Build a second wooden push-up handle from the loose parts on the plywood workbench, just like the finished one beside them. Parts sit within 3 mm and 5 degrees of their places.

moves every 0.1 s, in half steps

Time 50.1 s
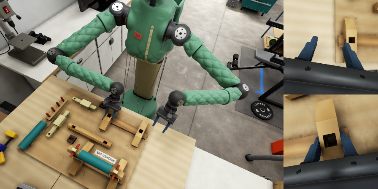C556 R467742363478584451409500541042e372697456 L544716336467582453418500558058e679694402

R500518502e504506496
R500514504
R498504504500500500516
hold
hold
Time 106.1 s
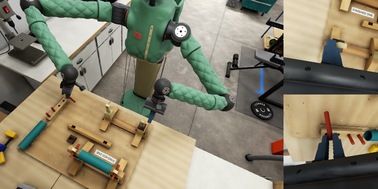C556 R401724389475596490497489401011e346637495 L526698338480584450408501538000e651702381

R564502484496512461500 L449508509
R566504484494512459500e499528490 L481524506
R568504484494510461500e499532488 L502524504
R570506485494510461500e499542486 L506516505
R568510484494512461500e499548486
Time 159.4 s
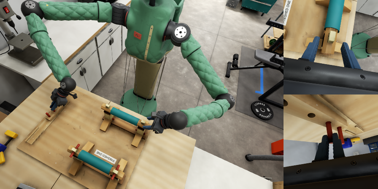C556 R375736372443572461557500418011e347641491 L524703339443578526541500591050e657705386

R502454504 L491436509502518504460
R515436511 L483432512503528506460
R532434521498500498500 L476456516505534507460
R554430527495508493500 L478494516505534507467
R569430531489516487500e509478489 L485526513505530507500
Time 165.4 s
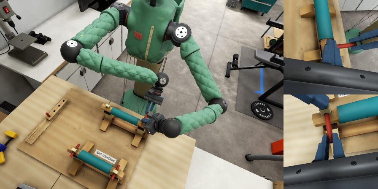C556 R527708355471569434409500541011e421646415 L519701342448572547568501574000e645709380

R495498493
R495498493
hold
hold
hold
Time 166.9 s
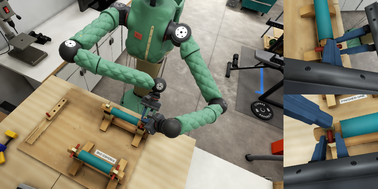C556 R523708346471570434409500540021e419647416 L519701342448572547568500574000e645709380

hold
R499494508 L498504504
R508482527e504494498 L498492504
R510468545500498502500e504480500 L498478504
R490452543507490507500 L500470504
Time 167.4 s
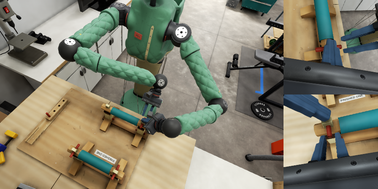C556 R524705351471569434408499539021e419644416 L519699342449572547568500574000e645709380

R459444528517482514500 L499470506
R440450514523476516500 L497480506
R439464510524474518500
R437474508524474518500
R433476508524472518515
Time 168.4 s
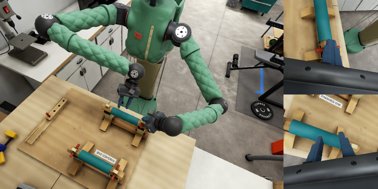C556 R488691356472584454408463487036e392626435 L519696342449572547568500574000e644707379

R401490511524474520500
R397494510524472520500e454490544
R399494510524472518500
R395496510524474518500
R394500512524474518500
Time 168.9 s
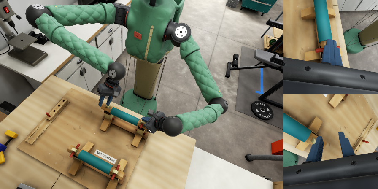C556 R462690357468588465422454457036e379622449 L519696342449572547568500574000e645707379

R388506512524474520500
R388508512524474520500e466502537
R389508510524474520500e471500535
R393510510522474518500e473504532
R395516510524472518500e475508528
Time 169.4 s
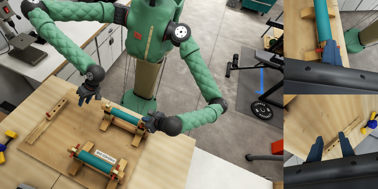C556 R434693359460588475443455431036e369621461 L519696342449572547568500574000e645707379

R393518510524472518500e477510526
R393522510524474520500e482512520
R397524510522474520500e484512517
R401528509524472520500e487512513
R407530509524474518500e489514509
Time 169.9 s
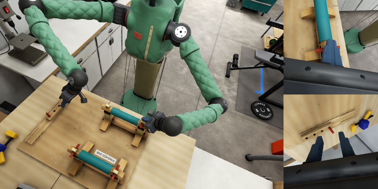C556 R407700361450585483470465411036e362622469 L519696342449572547568500574000e645707379

R409536509524474518500e494516501
R415538508522474518500
R419542506522474520500
R423546509524472520500
R429550507524472518500
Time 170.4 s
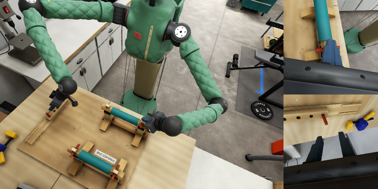C556 R386712362439579487498482402036e359625473 L519696342449572547568500574000e645707380

R435552506522474518500
R441566506520476518500
R447576507519478516500
R457570506515484511500e502550474
R472548503507492507500e496560484
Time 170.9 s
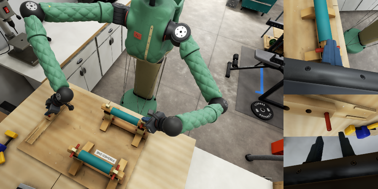C556 R373729362432572488517500401036e358631471 L519696342449572547568500574000e645707380

R487526505
R496508504
hold
hold
hold
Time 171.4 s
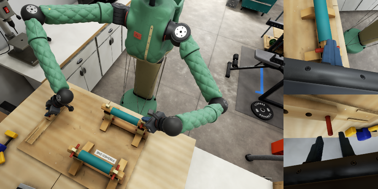C556 R372731362431572488517500401036e357636472 L519696342449572547568500574000e645707380

hold
R494510501500498500500
R490520501
R488524503
R490518503
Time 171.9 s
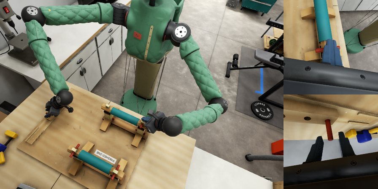C556 R370735362431572488518500402036e357638471 L519696342449572547568500574000e645707380

R494510503
R498502502
hold
R500498504500500500464
hold
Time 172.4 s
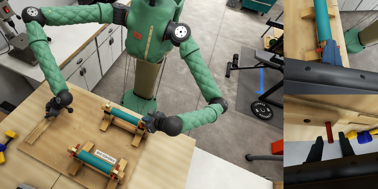C556 R370736362431572488518500402030e357639471 L519696342449572547568500574000e645707380

hold
hold
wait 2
R500486502 L485496509
R500464502 L462496520
R507446511498502498500 L437496532
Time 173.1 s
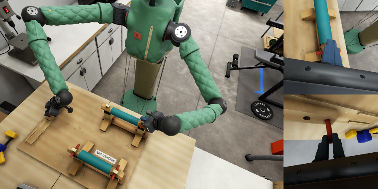C556 R370733362431572488518500402011e357637472 L516696343449572547568500574000e643708379

R520438522494504495500 L416496542
R537438534489512491500 L405496547
R551440539483520486500 L403496547
R557450540480524482500 L405496545
R559454536478526482500 L401498547
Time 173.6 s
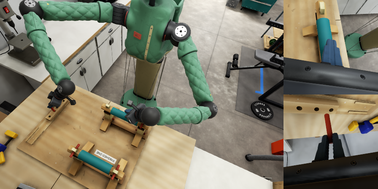C556 R380719369437576487505488401011e354632479 L493696354449572547568500574000e626711373

R559464534478528482500 L403496545
R561466532476528482500e498502504 L405496545
R563470532476526482500 L414500542
R569470533476526482500 L424506537
R573472533478526482500 L449512525
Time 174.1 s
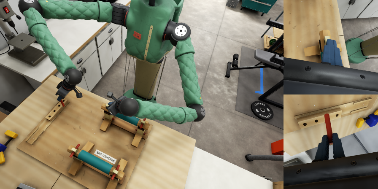C556 R396711377446583484479468408011e352632484 L470697364449572547568500573000e607714368

R575472531478528480500 L477522514
R578474529476528480500 L497526506
R578478527476528482500e501508492 L506520501
R580480528476526482500e505506486 L504510500
R580482526478526482500
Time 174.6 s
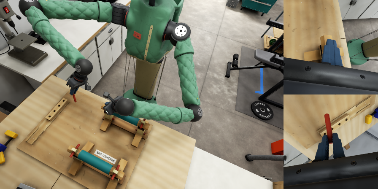C556 R415705384456587477452456424011e351633484 L466701366449572547568500574000e605716369

R578484523478526482500
R576486521476526482500
R579488519476528480500
R579488519476528480500
R577488517478526482500e513512467
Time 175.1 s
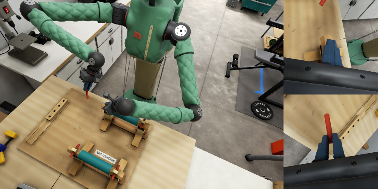C556 R434702390465588468428453449011e353636480 L466701366448572547568500574000e604716369

R575492517478526482500e513512467
R573494515476526482500e518514463
R571494513476526482500
R567494510476526482500
R566498508476526482500
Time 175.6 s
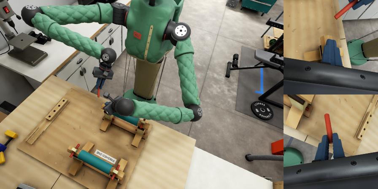C556 R453701393470586457412458477011e357638471 L466701366448572547568500574000e604716369

R560498504476526482500
R558498503478526482500e526524456
R554500501478528482500e522526458
R551500497476528482500e524532458
R545504494476526482500e524534462
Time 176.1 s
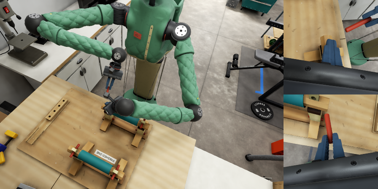C556 R467701393472580447404472507011e364644460 L466701366448572547568500574000e604716369

R541504492476526482500
R533504489476526482500
R530506485476526482500
R522510478476524482500
R517516465477524484500 L502508502
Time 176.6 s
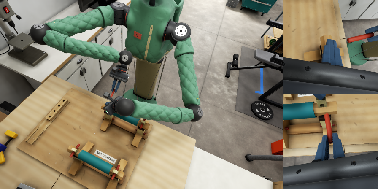C556 R475703389472572437406492533011e369653451 L466701366448571547568500574000e604716369

R508522459485518489500
R498522460492508495500e503524494
R491518471e494514501
Re495508506
hold
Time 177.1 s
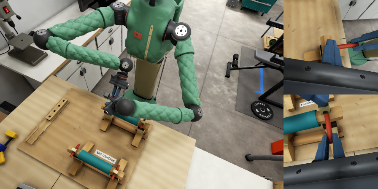C556 R475709380470569435409499541011e371658449 L467701366448571547568501574000e605716369

R500498504
hold
R500498498
R501496494500500498500
R499496490
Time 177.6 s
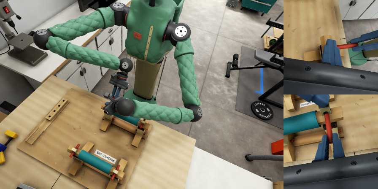C556 R475708379470570435409500541011e371658449 L467701366448571547568501574000e604717369

R497498492
R495498491
R495498493
R497496494
R498496498
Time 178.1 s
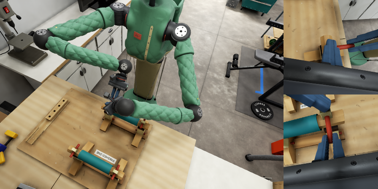C556 R474708377471570435409500541011e371659449 L467701366448571547568501574000e604717369

hold
hold
R495498491
R490498479e494500501
R487498471e493500505
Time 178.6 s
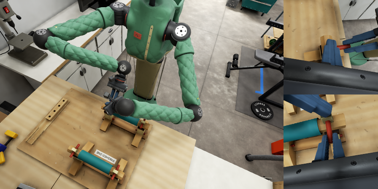C556 R473708374471570435409500541011e371658449 L467701366448571547568500574000e605717369

R487498473e493500505
R488500481
R493496487
R497498494
R500496498500500500510
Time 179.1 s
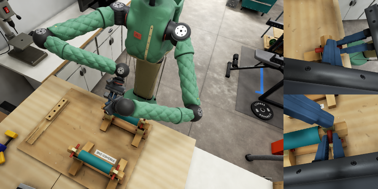C556 R470709369471570435409500541011e370658450 L467701366448571547568501574000e605717369

R500496502
hold
hold
R501496506 L502504502
R512486525 L502486502
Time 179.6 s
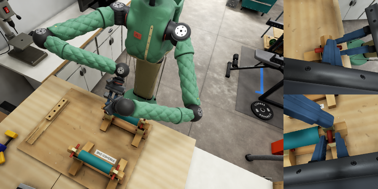C556 R471708370471570435409500541021e370658450 L467701366448572547568500574000e605716369

R520470546500500500539 L504462498498500498540
R525442559e500474500 L515432491498500500540
R525420559e504460498 L528414483500500500540
R525408557e506450499 L534404475500500500540
R523408552e508452499 L535402471500500500528
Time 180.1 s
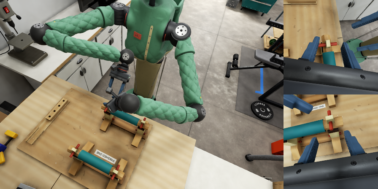C556 R477691383471570435409500541060e372649449 L472682361449572547568500574059e605708365

R517428538e504468500 L526426476
R510450525e500480502 L518450484
R503476512 L507476493
L500490500
hold
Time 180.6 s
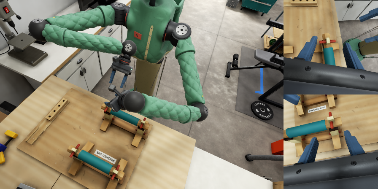C556 R479683387471570435409500541060e373642449 L476674357449572547568500574060e605702363

hold
hold
hold
hold
R499498506 L499498506
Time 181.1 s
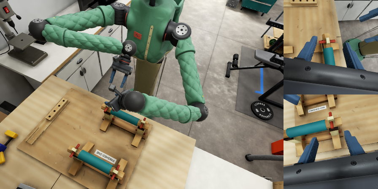C556 R479683387471570435409500541060e373642449 L476674357449572547568500574060e605702363

hold
hold
hold
L500496504
hold
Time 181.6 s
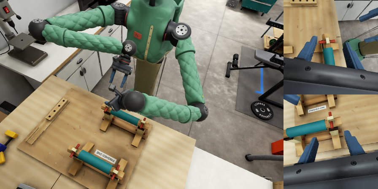C556 R479683387471570435409500541060e373642449 L476674358449572547568500574060e606702363

hold
hold
hold
hold
hold
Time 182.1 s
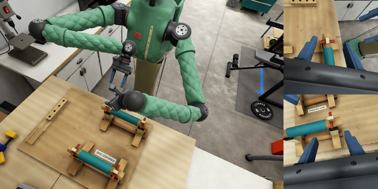C556 R479683387471570435409500541060e373642449 L476674358449572547568500574060e606702363

done
